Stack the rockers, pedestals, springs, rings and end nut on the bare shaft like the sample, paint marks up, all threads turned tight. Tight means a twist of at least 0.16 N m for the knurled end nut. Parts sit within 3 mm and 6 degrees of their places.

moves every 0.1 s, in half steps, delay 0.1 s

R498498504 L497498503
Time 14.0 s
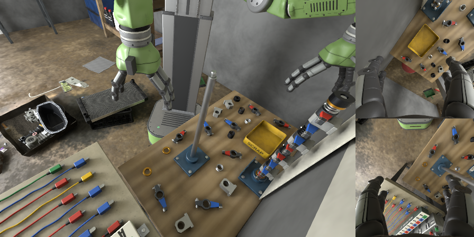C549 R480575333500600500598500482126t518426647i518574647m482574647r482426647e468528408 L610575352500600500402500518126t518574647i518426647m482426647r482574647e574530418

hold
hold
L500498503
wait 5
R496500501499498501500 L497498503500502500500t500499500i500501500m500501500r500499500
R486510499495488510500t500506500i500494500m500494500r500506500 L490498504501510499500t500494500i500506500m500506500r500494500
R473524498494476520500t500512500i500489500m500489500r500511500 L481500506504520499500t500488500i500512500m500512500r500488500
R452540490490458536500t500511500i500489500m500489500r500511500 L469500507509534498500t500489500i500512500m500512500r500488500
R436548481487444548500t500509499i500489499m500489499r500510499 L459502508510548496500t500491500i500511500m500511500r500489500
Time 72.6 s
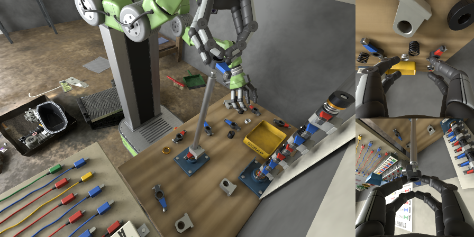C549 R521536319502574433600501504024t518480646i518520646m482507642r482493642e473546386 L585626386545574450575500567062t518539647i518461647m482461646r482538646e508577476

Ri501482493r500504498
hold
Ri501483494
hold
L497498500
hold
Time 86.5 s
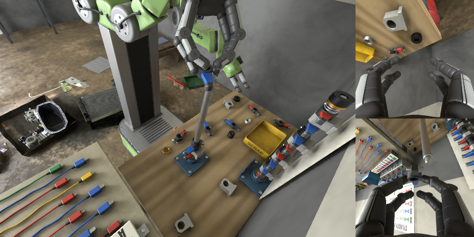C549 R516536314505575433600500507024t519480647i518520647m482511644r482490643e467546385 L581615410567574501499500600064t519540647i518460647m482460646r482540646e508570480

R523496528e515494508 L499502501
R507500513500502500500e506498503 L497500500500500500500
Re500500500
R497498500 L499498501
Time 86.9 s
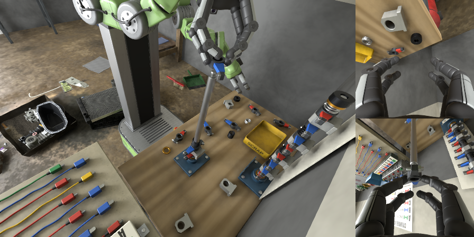C549 R520536319502574433600501504024t519480647i518520647m482511644r482490643e471544387 L581616410567574501499500600064t519540647i518460647m482460646r482540646e508569480

hold
hold
hold
L497498500
hold
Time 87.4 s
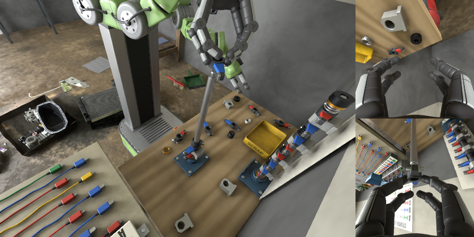C549 R520536319502574433600501504024t519480647i518520647m482511644r482490643e471544387 L582616410567575501499500600064t519540647i518460647m482460646r482540646e508569480

hold
hold
R499508499
R496518496499500499500
R494524497
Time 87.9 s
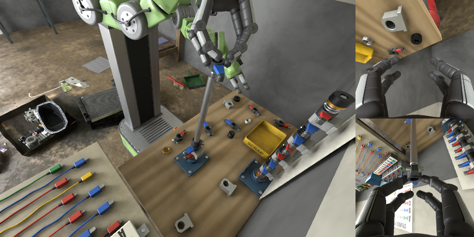C549 R520537319502574433600500504024t519480647i518520647m482511644r482490643e471544387 L581616410567574501499500600064t519540647i518460647m482460646r482540646e508569480

R497526500501502499500
R497526503500510500500
R497528503500520500500
R497540503500530500500
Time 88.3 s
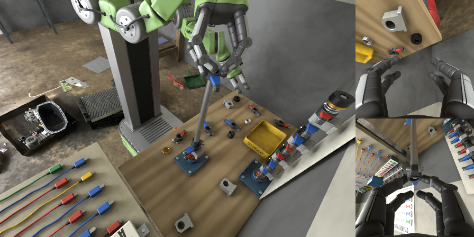C549 R520543318500574433600500499024t519480647i518520647m482511644r482490643e470547387 L581616410567574501499500600064t519540647i518460647m482460646r482540646e508569480

R497556503500538500500
R496582501500540500500 L497500500
R496602501500542500500
R496618501500544500500i501491497m500501500
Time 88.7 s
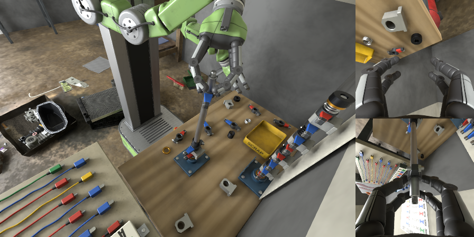C549 R519557319482574436596500472023t519481647i518520647m482511644r482490643e471549388 L581616409567575501499500600064t519540647i518460647m482460646r482540646e508569480

R497626503499546499500 L499498501
R497628503499544499500t499506497i501491497
R497622503500542500500i501491497
R497606503501538499500t500507497i501490497m500499499r500501500
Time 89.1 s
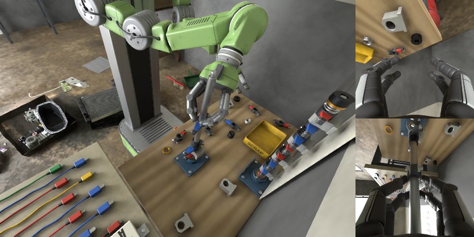C549 R518586319459574446580500440023t518480646i518520646m482512644r482490643e475553386 L581616410567574501499500600064t519540647i518460647m482460646r482540646e508569480

R497588503500534497500t500511497i501486495m500494498r500505498
R497562503500522497500t500515495i501479492m500488495r500511495
R497538503500512497500t500516494i501479492m500489495r500511495
R499516501500506497500t500513495i501481493m500495498r500505498
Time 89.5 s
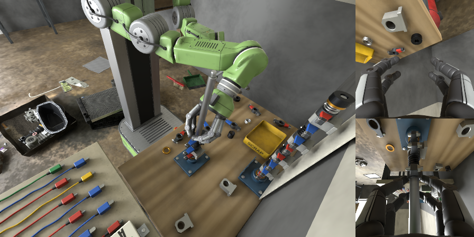C549 R517600319451574454568500427022t518481646i518519646m482507642r482494642e479553384 L581616409567575501499500600064t519540647i518460647m482460646r482540646e508569480

Rt500511496i501485495m500499500r500501500
Rt500509497i501488496m500502501r500499501
R499498501t500508497i501490497m500503501r500497501
Rt500505498i501493498 L499500499500498500500
Rt500502499i500497499m500499500r500500499 L490510490500494500500
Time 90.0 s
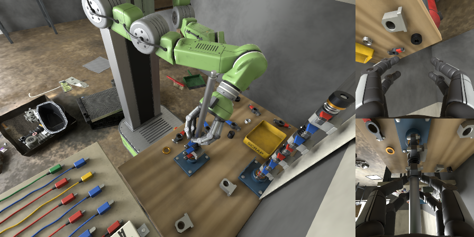C549 R517601320451574455567499426023t518481646i518519646m482509643r482492643e479553383 L581616410567574501499500600064t519540647i518460647m482460646r482540646e508569479

R499496501501500501500t500499500i500500499 L481524477500488500500
Ri500501500m500500499r500500499 L472542461500480500500
R500494500t500499500i500501500m500502500r500499501 L466550452500476500500
R499482499500498500500t500498500i500502500m500503500r500497501 L469542458500480500500
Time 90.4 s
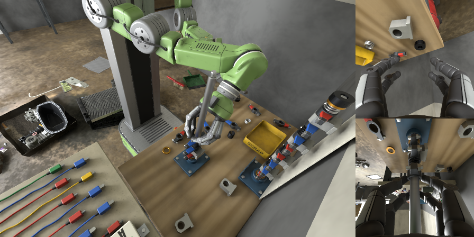C549 R517601320450574455567500426026t518479646i518521646m482508642r482492642e480553383 L577622404566574508488500599064t519540647i518460647m482460646r482540646e512571470

R499466501500494500500t500494500i500505500m500509502r500491502 L477528469500486500500
R507460513500482500500t500488500i500511500m500518503r500482503 L488514487499492501500
R517462528500466500500t500491500i500509500m500518503r500481503
R522468545500448500500m500514502r500485502e457534545 L497498503e500498500
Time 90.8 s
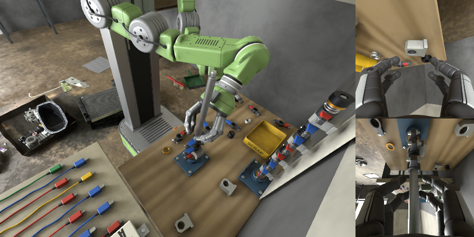C549 R518596320453574452571500430037t518473647i518526647m482517644r482484644e478552384 L574628398566574514479500598064t519540647i518460647m482460646r482540646e514572464

R519476559500436500500m500508501r500491501e469526529 Le500506500
R496494572500432500500 L499498501
R471508581499430499500
R444526581500432500500
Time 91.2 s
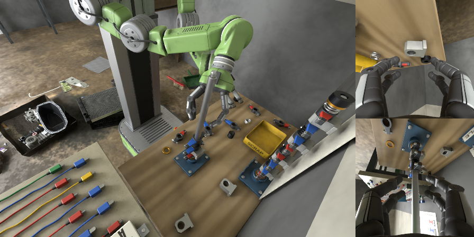C549 R522591331477575438594500465048t518468647i518532647m482531646r482469646e465559395 L573628399565575514479500598064t519540647i518460647m482460646r482540646e513572464

R431534572500436500500
R423542563500436500500m500501500
R424544554499438501500
R432540544499446501500
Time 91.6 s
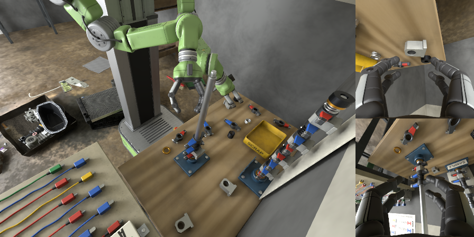C549 R510597346509575434599500513048t518468647i518532647m482531646r482469646e431564406 L573627399565575514479500598064t519540647i518460647m482460646r482540646e514572464

R442532535500454500500
R457524527500466500500
R472516517500480500500
R487508509500490500500
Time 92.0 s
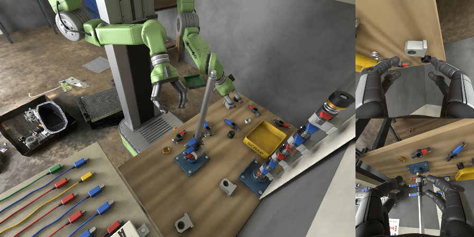C549 R499604354530575440589500545048t518468647i518532647m482532646r482469646e407560414 L573627398565574514479500598064t519540647i518460647m482460646r482540646e514572464

hold
Re499542499
Re503540494
Re500536497
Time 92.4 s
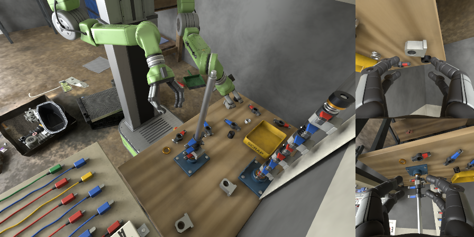C549 R497605355533574442587500549048t518468647i518532647m482532646r482469646e404562415 L573627398565574514479500598064t519540647i518460647m482460646r482540646e514572464

Re500532497
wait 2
L500514500t500497500i500503500m500503500r500497500
L501530501t500492500i500508500m500508500r500492500
L501532501t500488500i500512500m500512500r500488500
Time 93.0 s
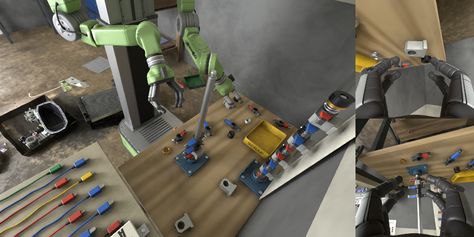C549 R497605355533575442587500549048t518468647i518532647m482532646r482469646e404562415 L573629398565575514479500598061t519539647i518461647m482461646r482539647e514573464

L501526501t500492500i500508500m500508500r500492500
L499514501t500491498i500513497m500513497r500487497
Lt500480493i500529490m500528490r500471490
L499500501t500469487i500543479m500541480r500459480
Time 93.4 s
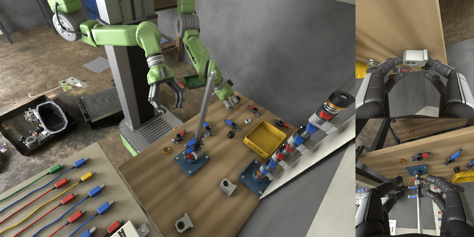C549 R497605355533575442587500549048t518468647i518532647m482532646r482469646e404562415 L574634398565574514479500598043t519529647i518470647m482472646r482528646e514573463

Li500543480m500532484r500468484
Lt500472489i500539483m500513495r500487495
L500496500500502500500t500478494i500530490m500504501r500496501
L499482499500506500500t500484496i500523494m500497503r500503503
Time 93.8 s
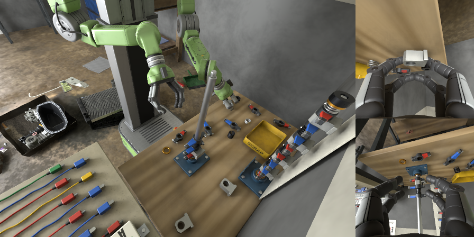C549 R497605355533575442587500549048t518468647i518532647m482532646r482469646e404562415 L573634398565574514480500598039t519527646i518472646m482494639r482506640e514573463

L496464493500512500500t500488498i500518496m500493504r500507504
L488444481500522500500t500491498i500514497m500491503r500510503
L481432471500536500500t500493499i500511498m500490504r500510504
L475420458500548500500t500494499i500509499m500491503r500509503
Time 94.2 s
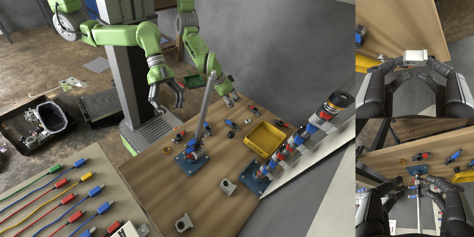C549 R497605355533575442587500549048t518468647i518532647m482532646r482469646e404562415 L571624394566575503496500600041t519528647i518471647m482486644r482515644e513572467

L471412451500556500500t500495499i500508499m500492502r500507502
L470410446499562499500i500507499m500494501r500506501
L468412445499564499500t500496499i500506499
L467414444500562500500m500497500r500504500
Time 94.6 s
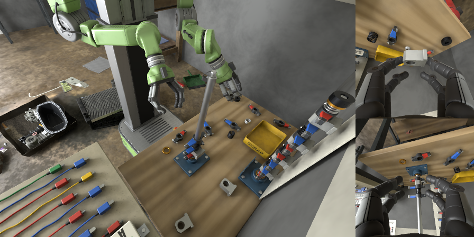C549 R497605355533575442587500549048t518468647i518532647m482532646r482469646e404562415 L566608384563574478532500595042t519528647i518470647m482478646r482521646e512570472

L465416442500562500500r500502500
L466418439500564500500t500494499i500510498m500502500r500498500
L464418441500564500500t500491497i500514496m500507498r500493498
L463416439500562500500t499489497i500517495m500510497r500490497
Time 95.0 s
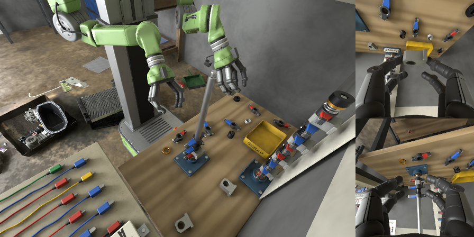C549 R497605355533575442587500549048t518468647i518532647m482532646r482469646e404562415 L557588369545575450574500567041t519528647i518471647m482479645r482521645e512566471

L460418436500560500500i500515496m500506498r500494498
L459418435500560500500t500491498i500512497m500501500r500499500
L456420435500560500500t500493499i500510498m500496502r500504502
L454418436499560501500t500494499i500508498m500494502r500506502
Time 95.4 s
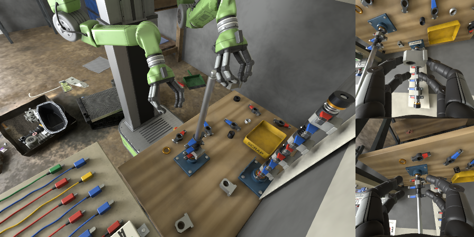C549 R497605355533575442587500549048t518468647i518532647m482532646r482469646e404562415 L548571355520574436595499530041t518528647i518471647m482483644r482517644e515561460

L454416436499560501500t500495499i500507499m500494502r500506502
L458412440500560500500t500495499i500506499m500495501
L458410443500560500500t500496499i500505499r500503501
L457410445500562500500i500506499r500502500
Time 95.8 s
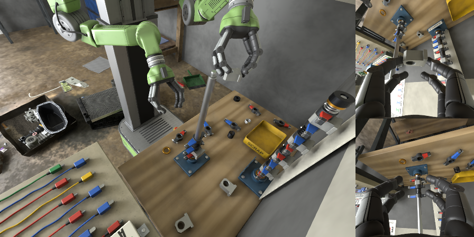C549 R497605355533575442587500549048t518468647i518532647m482532646r482469646e404562415 L538554342492574434599499487042t518529647i518471647m482477646r482522646e522551443

L457416445501562501500t500494499i500508499m500501500r500500499
L454426439501562501500t500493498i500510498m500504499r500497499
L452438433499560501500t500491498i500513497m500506499r500494499
L453456434499554501500t500492498i500512497m500504499r500496499
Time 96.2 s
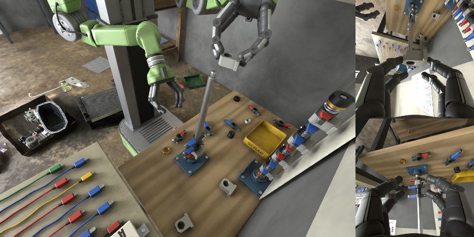C549 R497605355533575442587500549048t518468647i518532647m482532646r482469646e404562415 L529540331467575442587500450042t518528647i518471647m482479645r482522645e527538429

L457472442500544500500t500493498i500511497m500501499r500498499
L466486458500530500500t500494499i500509498m500498500r500502500
L477494475499518501500t500495499i500507498m500496501r500504501
L489500491499508501500t500496499i500506499m500496501r500504501
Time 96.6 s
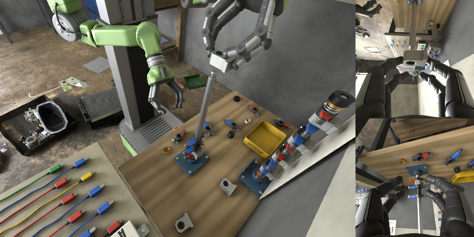C549 R497605354533575442587500549048t518468647i518532647m482532646r482469646e404562415 L520535319451574455568500426042t518529647i518471647m482480645r482520645e530524413

L497500500t500495499
Lt500494498i500509498m500501500r500499500
Lt500492498i500512497m500504499r500496499
Lt500491498i500513497m500505499r500495499
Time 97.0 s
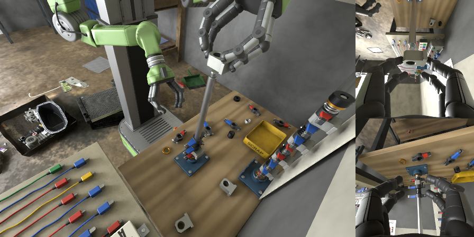C549 R497605355533575442587500549048t518468647i518532647m482532646r482469646e404562415 L520535319450574455567500426042t518528647i518470647m482478645r482522645e530524412

Lm500504499
Lt500492498
Lt500493499i500510498m500498501r500502501
L501498504t500495499i500508498m500496501r500504501
Li499507499m500495501r500505501
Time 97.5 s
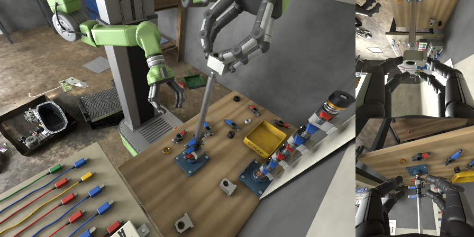C549 R497605355533575442587500549048t518468647i518532647m482532646r482469646e404562415 L520535319450574455567500426041t518528647i518471647m482482645r482518645e530524412

Lt500496499i499506499m500496501r500504501
Lm500496501r500503501
L500504503t500495499i499507499m500499500r500501500
L499514501t500494498i499509498m500502499r500498499
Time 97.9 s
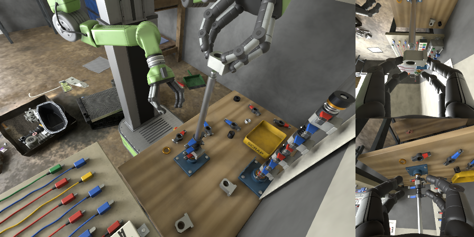C549 R497605355533575442587500549048t518468647i518532647m482532646r482469646e404562415 L520535319450574455567500426042t518529647i518470647m482477646r482523646e530524412

L499522501t500493498i499511498m500504499r500497499
L500522503i499512497m500504499r500496499
L500522503t500491498i499514497m500505499r500495499
L500524503t500492498i499513497m500503499r500497499
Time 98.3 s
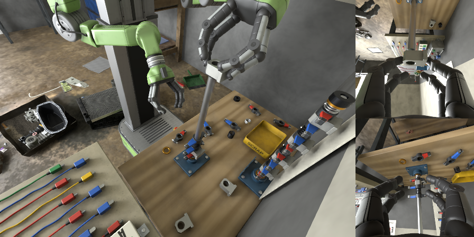C549 R497605355533575442587500549048t518468647i518532647m482532646r482469646e404562415 L520539319450574455567500426041t518528647i518471647m482480645r482520645e530527413

L500530503i499512498m500501500r500499500
L500542503t500494499i499509498m500498501r500502501
L500560503t500495499i499508498m500496501r500504501
L500580503t500496499i499507498m500495501r500505501
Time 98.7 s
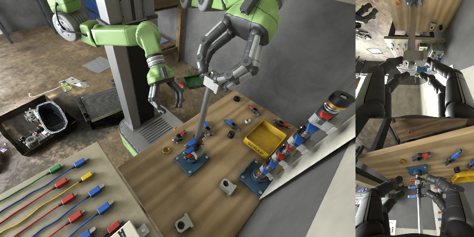C549 R497605355533575442587500549048t518468647i518532647m482532646r482469646e404562415 L520547319450574455567500426042t518528647i518471647m482481645r482519645e530531414

L500602503i499506499
L501616504i499507498
L501624504t500492498i499512497m500503499r500497499
L500622503499498499500t500490498i499516496m500508498r500492498
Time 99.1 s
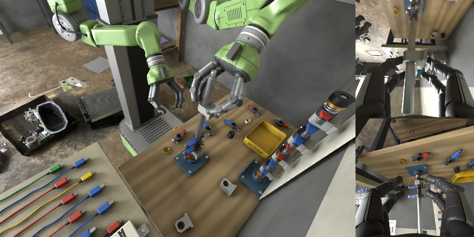C549 R497605355533575442587500549048t518468647i518532647m482532646r482469646e404562415 L520569319450574455567500426042t518528647i518470647m482477646r482523646e529542417

L500612503t500488497i499517495m500509497r500491497
L500594503t500489497i499516496m500506498r500494498
L501572504t500492498i499513497m500499500r500501500
L501548504t500493499i499510498m500495502r500505502
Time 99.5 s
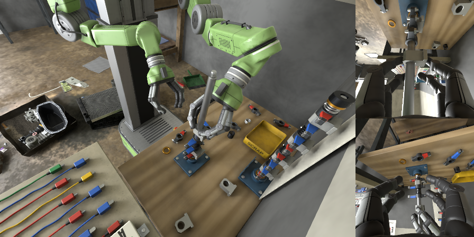C549 R497605355533575442587500549048t518468647i518532647m482532646r482469646e404562415 L520592319450574455567500426041t518528647i518471647m482485643r482514643e528552420

L500526503t500495499i499508498m500493502r500507502
L500510503t500495499i499507499m500494502r500506502
Lt500496499i499506499m500495501r500505501
Li499506499
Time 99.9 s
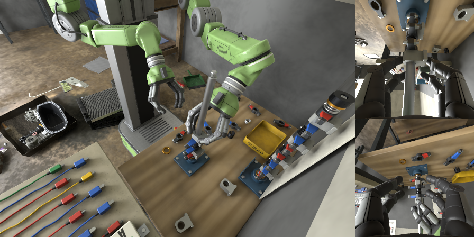C549 R497605355533575442587500549048t518468647i518532647m482532646r482469646e404562415 L520597319451574455567500426042t518528647i518470647m482479645r482521645e528555421

Lt500495499i499508499m500499500r500500499
R497502506500506500500 Lt500497499i499504499m500501500r500499500
R488506511499514501500e496512481 Lt500499500i500501500e500498500
R477514519499526501500e496520466 L500496503t500501500i500499500m500499500r500501501e500496500
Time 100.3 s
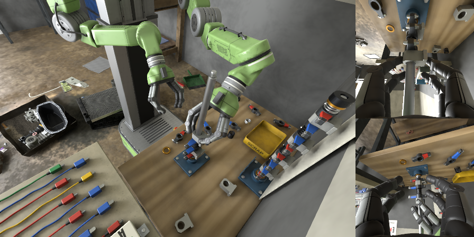C549 R497606355531575441589500546048t518468647i518532647m482532646r482469646e404562415 L520597319451574455567500426043t518529647i518470647m482477646r482522645e527555421

R466522528500540500500e497512476 Lt500502500i500498500r500502500e501502499
R457534539500554500500 L500488503t500502500i500498500m500497500r500503500
R453546552499562501500 L500474503t500503500i500497500m500497500r500504500
R461554561499558501500 L511466515500496500500t500507500i500492500m500489501r500511501
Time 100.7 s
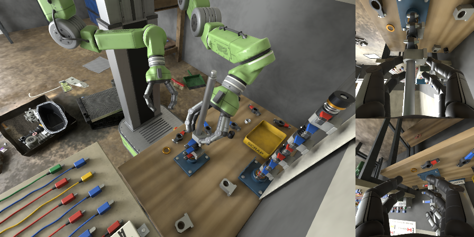C549 R488612361512575434598500517048t518468647i518532647m482532646r482469646e404564406 L520595319451574455568500426047t518531647i518468647m482476646r482524646e528555421

R476562566500546500500 L529466531501490501500t500508500m500487501r500513501
R504564570501520501500 L547468554500482500500i500495500
R534558569501490501500 L564470572500476500500t500502499i500499499m500494500r500506500
R557544562501462501500 L577476587500472500500
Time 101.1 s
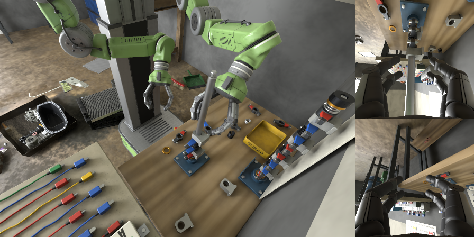C549 R487626376498574433600500497048t518468647i518532647m482532646r482469646e416568396 L529588328457575449576499435062t518539647i518461647m482463647r482537647e528557431

R572526551501442501500 L586480590500470503500
R582510541503434500500 L590488591501468501500m500499500
R591500533501432499500 L593496589500468500500
R599494528501436499500 L596506589500468500500
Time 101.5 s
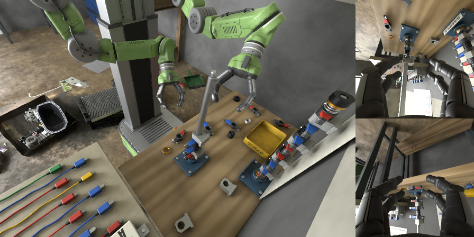C549 R504629385525574438592501538048t518468647i518532647m482532646r482469646e418571394 L547585347469574440589500454061t518538646i518462646m482462646r482538647e527561447

R611488523500442500500 L597514587501470501500
R621486519499450499500 L597520584503470500500
R630484514500460497500 L599524580501470499500
R631484509500470497500 L599528580501470499500
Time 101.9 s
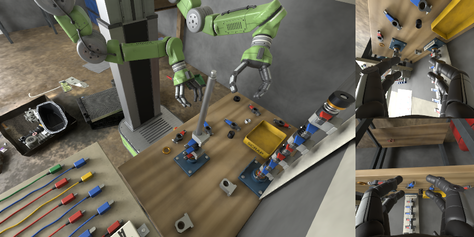C549 R529627389545574450574501568048t518468647i518532647m482532646r482469646e427575400 L568589364483574435597500474061t518538646i518462646m482462646r482538647e526564457

R634484507500480497500 L597532582501470499500
R636486505501488499500 L594532582501468499500
R636488502501492499500 L592530584501468499500
R634488501 L591524587501466499500
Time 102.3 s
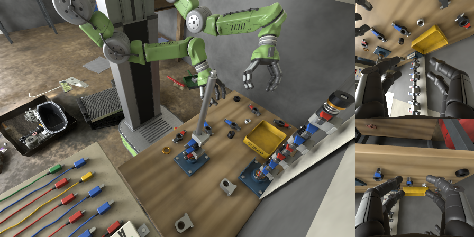C549 R554625390549574455567501574048t518468647i518532647m482532646r482469646e444576404 L586594378495574433600500493061t518538646i518462646m482462646r482538647e526566461

R636490500499500499500 L587522591501464499500
R635492498500504500500 L584518594500462500500
R633496497501506499500 L580514595501462499500
R623500495501508499500 L577510598501462499500
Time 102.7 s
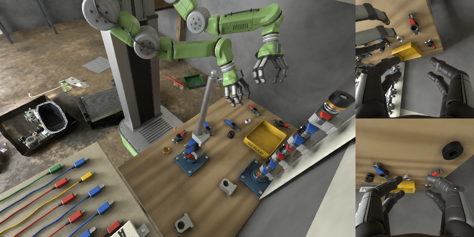C549 R582624390548574454568501573048t518468647i518532647m482532646r482469646e472572408 L605599398512574434598501518061t518538646i518462646m482462646r482538647e526567465

R605506493501508499500 L574508598501460499500
R575512493 L570506599501458499500
R546518493501502499500 L567506599501458499500
R520516492 L557506591500460497500
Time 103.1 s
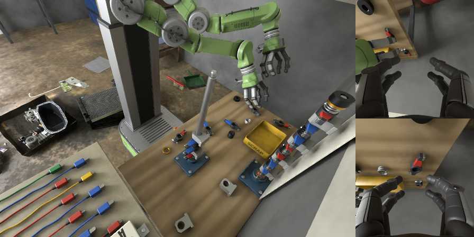C549 R603627389546574451572501569048t518468647i518532647m482532646r482469646e500557411 L622601421532575442588501548061t518538646i518462646m482462646r482538647e527568469

R506508495 L548506578499464499500
L533506559500470500500
L523504539501478499500
L512504525501488499500
